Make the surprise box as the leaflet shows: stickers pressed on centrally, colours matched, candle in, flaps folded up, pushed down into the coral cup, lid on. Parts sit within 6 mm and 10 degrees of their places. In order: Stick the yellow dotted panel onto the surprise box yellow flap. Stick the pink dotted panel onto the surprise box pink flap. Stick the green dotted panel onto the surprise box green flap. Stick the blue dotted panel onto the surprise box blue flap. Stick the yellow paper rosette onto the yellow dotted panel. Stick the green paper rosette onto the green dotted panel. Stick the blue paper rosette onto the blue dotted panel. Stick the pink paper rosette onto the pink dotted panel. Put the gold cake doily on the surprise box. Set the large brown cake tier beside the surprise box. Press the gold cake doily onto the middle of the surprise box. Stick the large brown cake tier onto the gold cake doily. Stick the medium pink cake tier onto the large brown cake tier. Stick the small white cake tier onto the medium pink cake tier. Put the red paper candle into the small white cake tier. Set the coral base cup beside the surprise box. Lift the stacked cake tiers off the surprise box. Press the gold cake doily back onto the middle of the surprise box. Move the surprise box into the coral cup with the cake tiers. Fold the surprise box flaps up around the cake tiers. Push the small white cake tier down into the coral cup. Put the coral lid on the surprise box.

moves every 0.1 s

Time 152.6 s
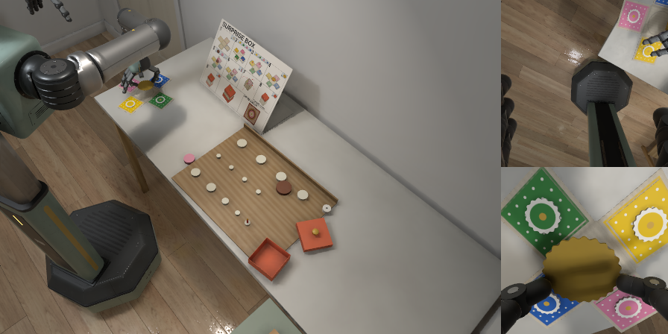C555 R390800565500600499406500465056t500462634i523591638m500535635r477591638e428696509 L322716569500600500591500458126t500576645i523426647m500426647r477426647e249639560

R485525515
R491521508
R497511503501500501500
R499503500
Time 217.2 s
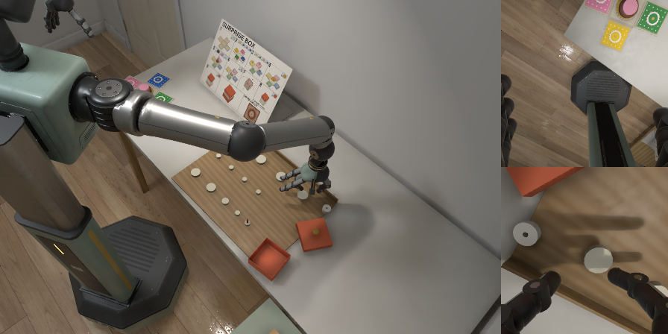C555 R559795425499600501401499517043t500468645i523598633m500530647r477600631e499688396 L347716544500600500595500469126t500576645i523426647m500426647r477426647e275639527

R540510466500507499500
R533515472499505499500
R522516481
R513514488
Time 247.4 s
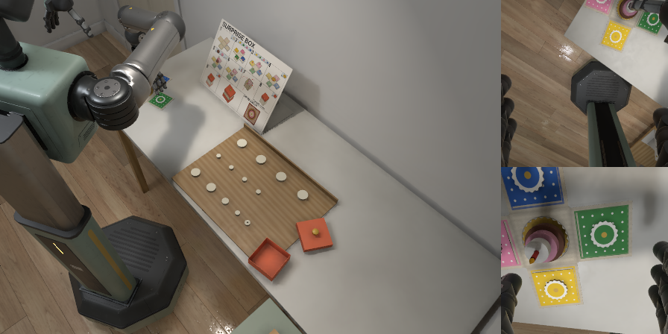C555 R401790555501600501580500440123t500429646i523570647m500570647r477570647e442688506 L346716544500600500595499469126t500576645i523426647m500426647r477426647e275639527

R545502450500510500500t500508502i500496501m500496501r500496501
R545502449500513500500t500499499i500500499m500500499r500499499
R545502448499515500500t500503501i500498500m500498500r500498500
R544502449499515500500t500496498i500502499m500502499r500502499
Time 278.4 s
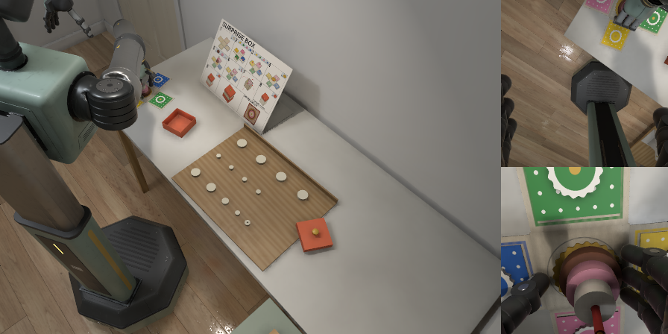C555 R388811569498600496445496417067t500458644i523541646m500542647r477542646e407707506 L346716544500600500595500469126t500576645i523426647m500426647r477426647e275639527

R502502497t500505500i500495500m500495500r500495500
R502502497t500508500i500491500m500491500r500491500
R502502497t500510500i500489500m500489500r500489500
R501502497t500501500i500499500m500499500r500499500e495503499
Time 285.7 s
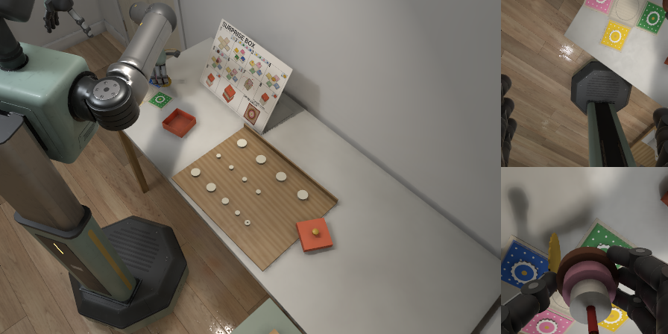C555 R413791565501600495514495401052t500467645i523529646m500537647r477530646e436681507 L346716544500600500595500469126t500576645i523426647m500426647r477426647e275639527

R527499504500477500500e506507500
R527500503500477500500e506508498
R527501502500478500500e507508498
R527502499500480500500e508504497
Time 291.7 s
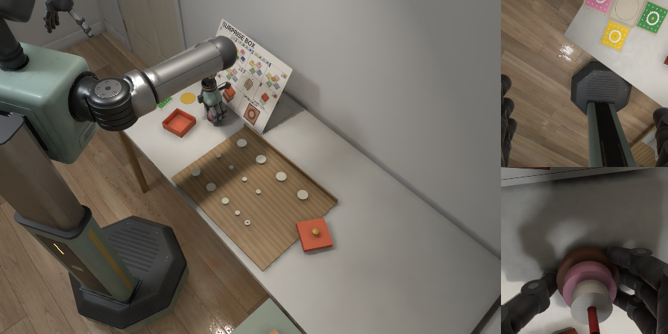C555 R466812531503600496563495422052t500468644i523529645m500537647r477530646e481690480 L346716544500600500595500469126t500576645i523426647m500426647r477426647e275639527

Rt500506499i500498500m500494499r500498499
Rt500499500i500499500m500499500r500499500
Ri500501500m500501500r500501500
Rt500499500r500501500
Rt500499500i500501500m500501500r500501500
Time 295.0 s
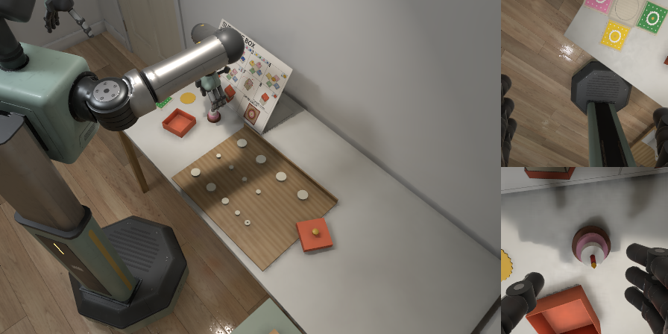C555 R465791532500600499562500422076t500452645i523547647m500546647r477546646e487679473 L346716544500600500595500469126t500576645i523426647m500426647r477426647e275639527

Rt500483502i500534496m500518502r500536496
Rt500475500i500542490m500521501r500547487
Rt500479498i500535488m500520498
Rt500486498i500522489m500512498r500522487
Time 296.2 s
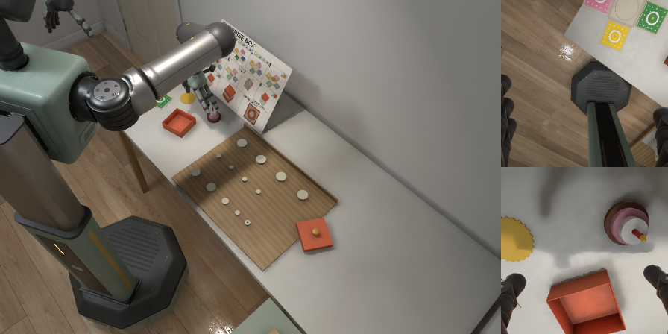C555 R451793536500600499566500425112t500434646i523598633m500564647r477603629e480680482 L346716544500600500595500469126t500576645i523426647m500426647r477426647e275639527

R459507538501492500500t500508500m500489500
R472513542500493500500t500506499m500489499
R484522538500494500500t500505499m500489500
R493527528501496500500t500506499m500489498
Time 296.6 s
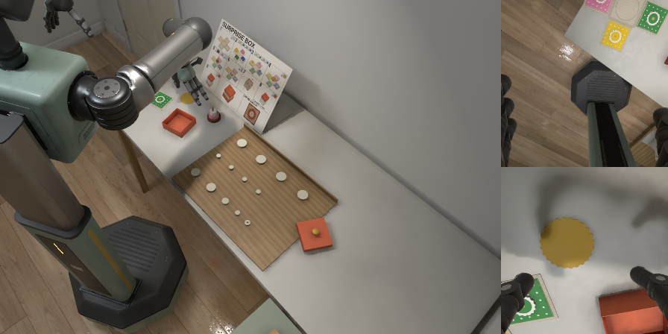C555 R437801555500600499575499433089t500443645i523598633m500549646r477603629e463686496 L346716545500600500595500469126t500576645i523426647m500426647r477426647e275639527

R496524518t500507500m500488494
R499516508t500508500m500495498
R500506502t500509500m500495495
Rt500509497
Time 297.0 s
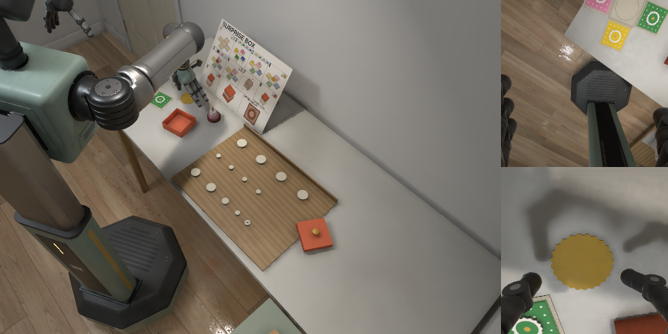C555 R437807559500600500575500434074t500449645i523598633m500541643r477603629e456693500 L346716544500600500595500469126t500576645i523426647m500426647r477426647e275639527

Rt500509494
R501499499t500500501m500497499
Rt500508501i500502498m500487496r500498502
Rt500503496i500505496m500500499r500500499
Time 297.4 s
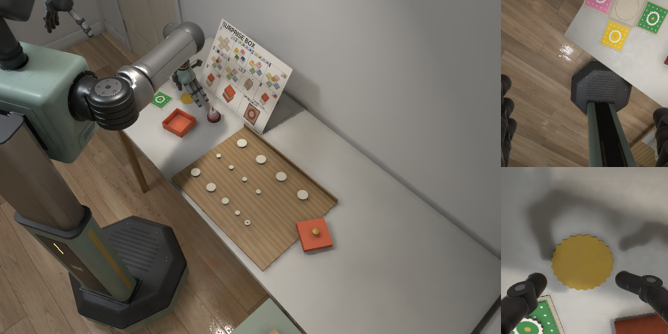C555 R437807559500600500575500434058t500457644i523597634m500532639r477602630e456692499 L346716544500600500595500469126t500576645i523426647m500426647r477426647e275639527

Rt500509497i500504497m500494499r500499501
Rt500512496i500501499m500490498r500497503
Rt500499497i500503497m500505501r500503497
Rr500503497
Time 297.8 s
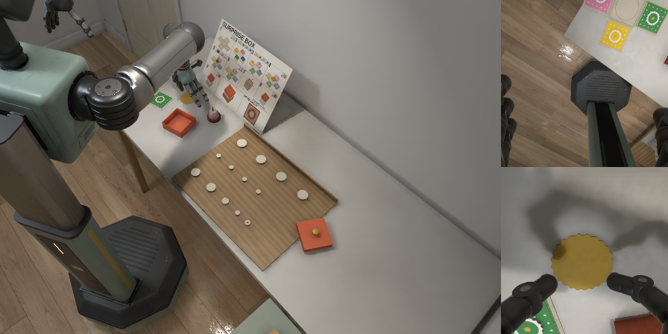C555 R437807559500600500575500434047t500465639i523600631m500530638r477600631e456692499 L346716544500600500595500469126t500576645i523426647m500426647r477426647e275639527

hold
hold
Ri500501499
hold
hold
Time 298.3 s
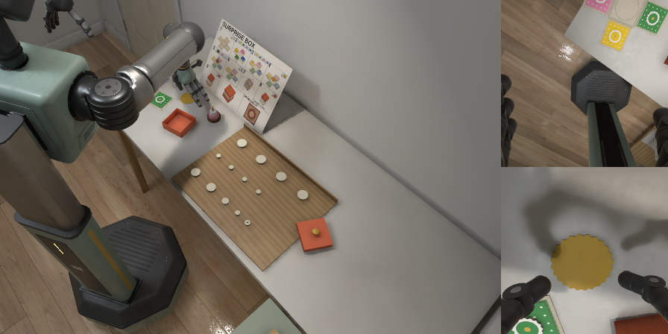C555 R437807559500600500575500434060t500460638i523602629m500538639r477603629e456692499 L346716544500600500595500469126t500576645i523426647m500426647r477426647e275639527

R500505499
R500510500500500501500
R500512500
R500510499
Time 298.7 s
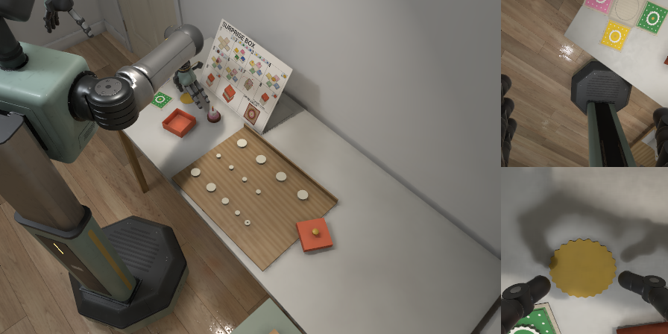C555 R437811559500600500575500434060t500460638i523602629m500538639r477603629e455695500 L346716544500600500595500469126t500576645i523426647m500426647r477426647e275639527

R500509499
R500507499
R500507498
R500507498
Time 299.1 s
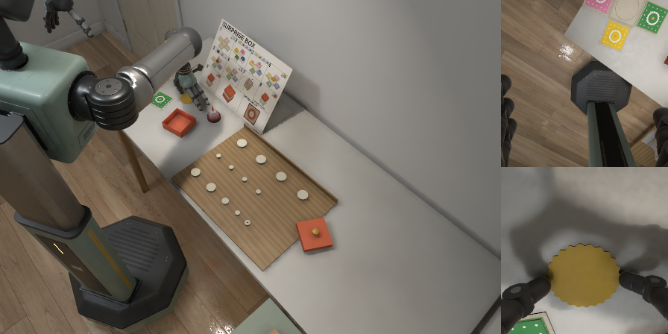C555 R437814559499600500575501434060t500460638i523602629m500538639r477603629e454697500 L346716544500600500595500469126t500576645i523426647m500426647r477426647e275639527

R500508498499500500500
Rm500500501
hold
hold
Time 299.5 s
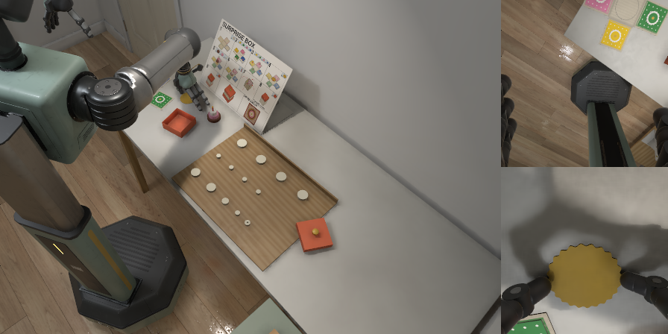C555 R437814559499600500575501434061t500461637i523602629m500540638r477603629e453698500 L346716544500600500595500469126t500576645i523426647m500426647r477426647e275639527

Rt500501498m500497498
R500508498500500500500t500504494m500493494
Rm500493494
Rt500504495m500494494
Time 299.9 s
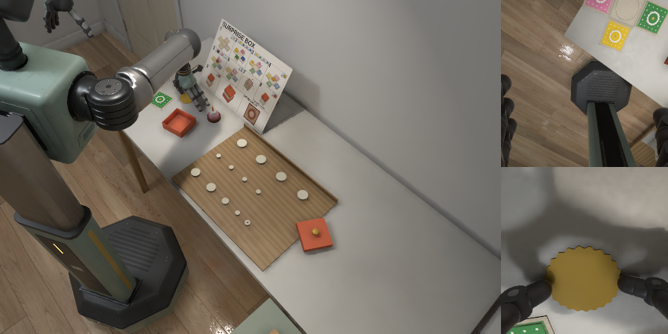C555 R436815560499600501575501434056t500462632i523602629m500536634r477603629e453699500 L346716544500600500595500469126t500576645i523426647m500426647r477426647e275639527

Rt500503498m500499501
Rt500502504i500499501m500494500r500499501
Rt500505505i500495504m500490500r500495505
Rt500508503i500494505m500487498r500494505
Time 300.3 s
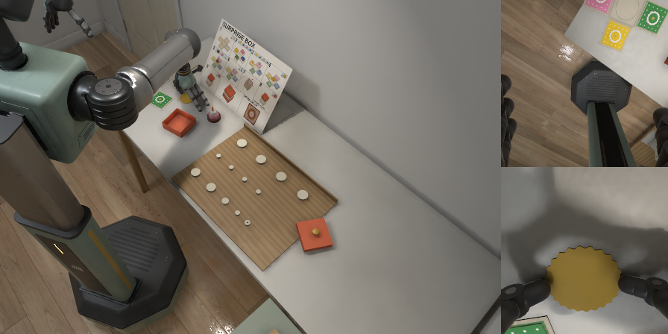C555 R436815560499600501575501434057t500461633i523600631m500537634r477601631e453699500 L346716544500600500595500469126t500576645i523426647m500426647r477426647e275639527

Rt500508502i500494505r500494505
Rt500509499i500494505m500486495r500494505
Ri500494505r500494505
Ri500493505r500493505
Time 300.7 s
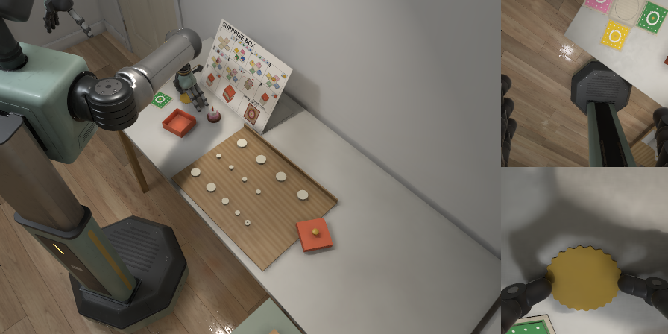C555 R436815560499600501575502434057t500462634i523595636m500536634r477595636e453698500 L346716544500600500595500469126t500576645i523426647m500426647r477426647e275639527

R501503497t500508498m500487495
R500492498499500500500t500507499i500493504m500489497
R499478499500499501500t500506499i500493504m500491498r500494504
R496462501501495501500i500493504m500493498r500495503
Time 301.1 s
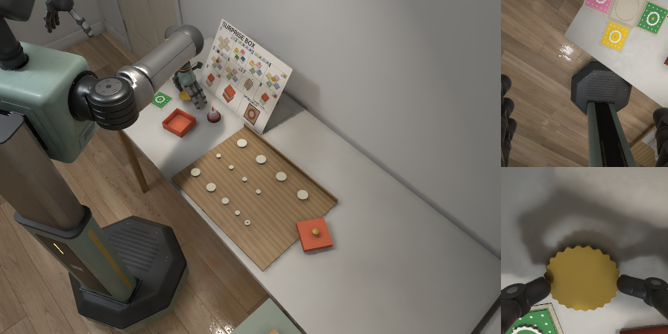C555 R436811560498600501576502435056t500461635i523588640m500535633r477590639e455695500 L346716545500600500595500469126t500576645i523426647m500426647r477426647e275639527

R489455500500489500500t500505498i500494503
R471462503500481499500i500497502m500494498r500499500
R453475507500474499500t500505499i500501500m500494499
R444487510499471499500i500504498
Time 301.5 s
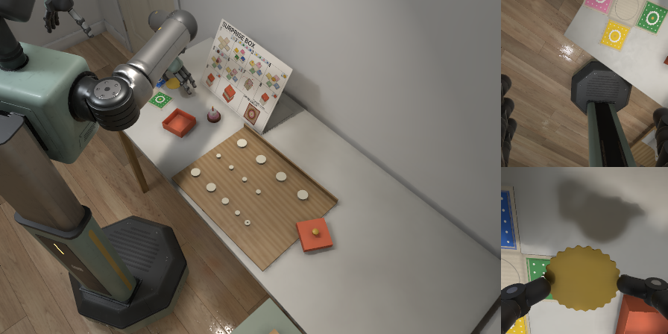C555 R421795562499600501593502462057t500461635i523585642m500535633r477587641e451684502 L346716544500600500595500469126t500576645i523426647m500426647r477426647e275639527

R441496511499470499500i500504498r500502499
R441505509500471500500i500503498r500502499
R445511508501472500500t500504499i500503498r500502498e449516510
R456519506500478500500m500494499r500502499e453529505
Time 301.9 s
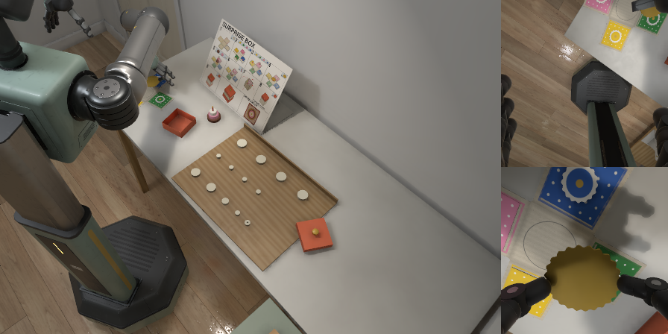C555 R397798567500600500600500505057t500461635i523589639m500536633r477588639e429686509 L346716544500600500595500469126t500576645i523426647m500426647r477426647e275639527

R467524504500484500500i500502498e458534502
R480524502501492500500r500502499e470527499
R488519501501497501500i500502499
R495511499
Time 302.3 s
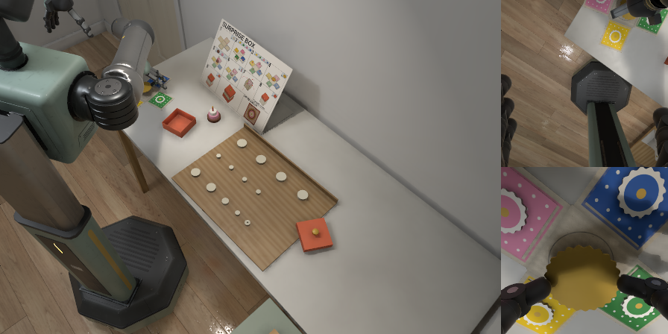C555 R388808569499600499599501516057t500461635i523591638m500536633r477591638e416697509 L346716544500600500595500469126t500576645i523426647m500426647r477426647e275639527

hold
hold
hold
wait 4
R502499498
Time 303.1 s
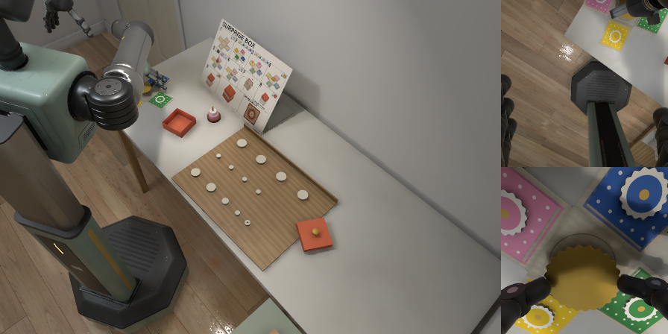C555 R388808569499600500599501516057t500461635i523592638m500536633r477591638e415698509 L346716544500600500595500469126t500576645i523426647m500426647r477426647e275639527

hold
hold
hold
R499505498500500498500
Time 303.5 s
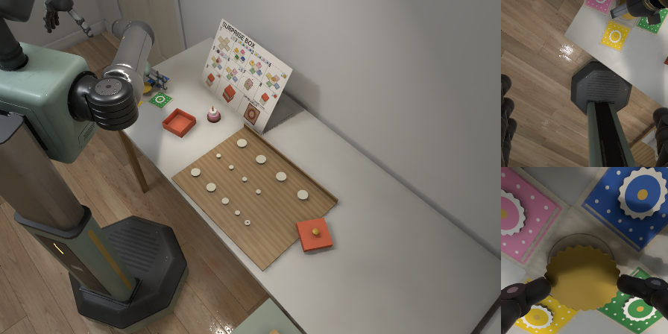C555 R389808569500600500599500515057t500461635i523592638m500536633r477591638e415698509 L346716544500600500595500469126t500576645i523426647m500426647r477426647e275639527

R498511497501500497500e484518497
R499512497501500498500
R501511497
R501509498500500499500
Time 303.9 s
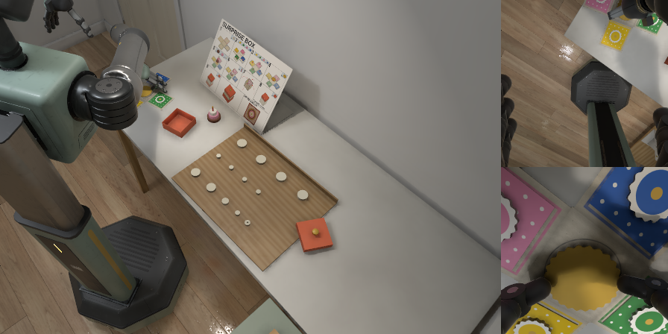C555 R388814569502600500599498516057t500461635i523592638m500536633r477591638e411704507 L346716544500600500595500469126t500576645i523426647m500426647r477426647e275639527

R501508498
R501508498
R501510498
hold
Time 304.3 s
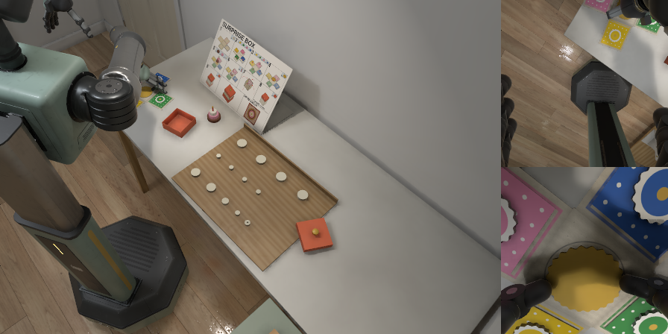C555 R387815569502600500599498516057t500462632i523592638m500538634r477591638e408706506 L346716544500600500595500469126t500576645i523426647m500426647r477426647e275639527

hold
hold
hold
R502504497t500502502m500493498r500499500
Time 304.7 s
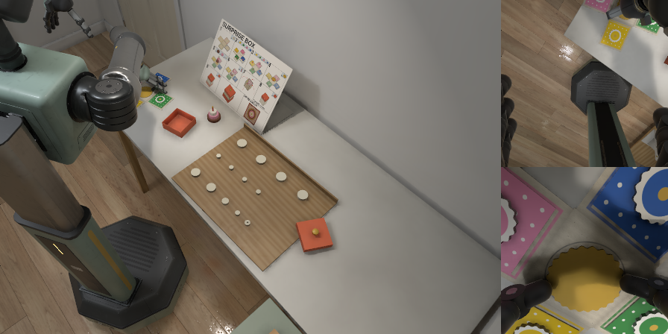C555 R387815569502600500599498516057t500463632i523592638m500538634r477592637e407706506 L346716544500600500595500469126t500576645i523426647m500426647r477426647e275639527

R501500497500500500500t500501501m500498500r500499500
R500499498t500499500m500500501r500501500
Rt500499500m500501501r500499501
Rt500499501m500502502r500500501
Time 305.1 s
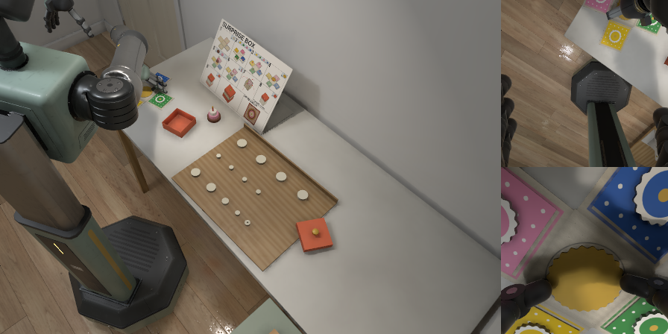C555 R387815569502600500599498516058t500462632i523592638m500538634r477593637e409705507 L346716545500600500595500469126t500576645i523426647m500426647r477426647e275639527

R501498496t500498503m500502503r500500499
Rt500495506m500504505
R501497497t500493509i500504497m500505509r500504497
R501497497t500494508i500507495m500505509r500505496
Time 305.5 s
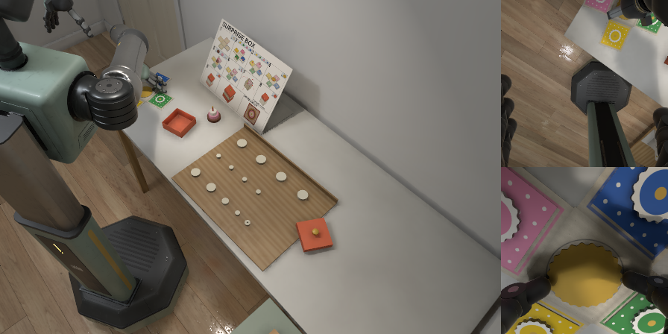C555 R387813569502600500599498516064t500460638i523593637m500541641r477592638e410704507 L346716544500600500595500469126t500576645i523426647m500426647r477426647e275639527

R501497497t500496506i500508493m500503507
R501497497t500499503i500507494m500503505r500504496
R501496498t500502501r500507494
R501494498m500503501
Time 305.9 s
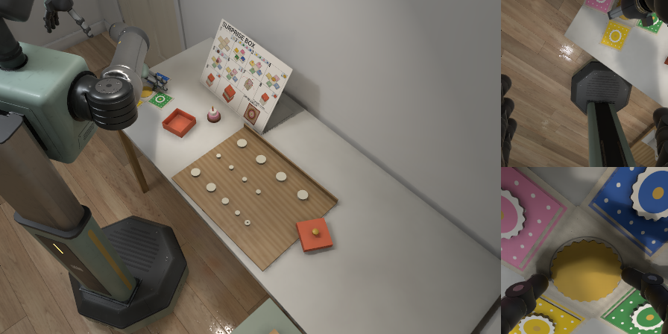C555 R387811569502600500599498516068t500457642i523598633m500543647r477599632e411703508 L346716544500600500595500469126t500576645i523426647m500426647r477426647e275639527

R502492498t500501499
Rt500499499i500506494m500498497
R501497497r500501499
hold
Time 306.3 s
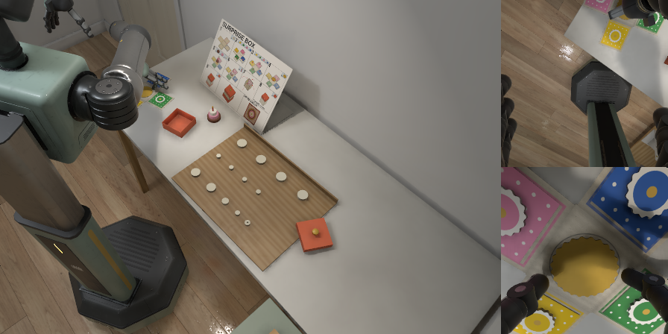C555 R387810569502600500599498516066t500457642i523599633m500542644r477602630e412701508 L346716544500600500595500469126t500576645i523426647m500426647r477426647e275639527

Ri500504496
R500496498m500500499
R500484498
R503471495
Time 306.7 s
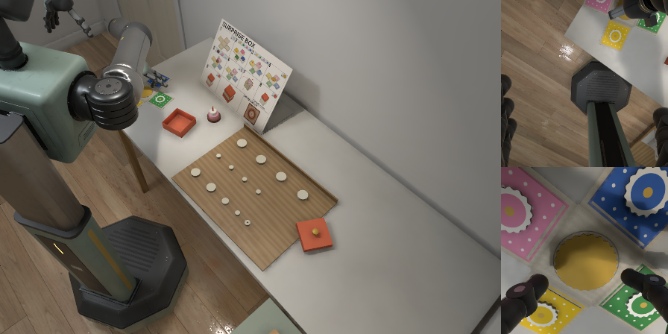C555 R387805569502600500599498516066t500457641i523598633m500541643r477602629e413699508 L346716544500600500595500469126t500576645i523426647m500426647r477426647e275639527

R512467481500504499500
R521469466500507500500i500504496e557477498
R528477455500511500500
R534489449500514500500
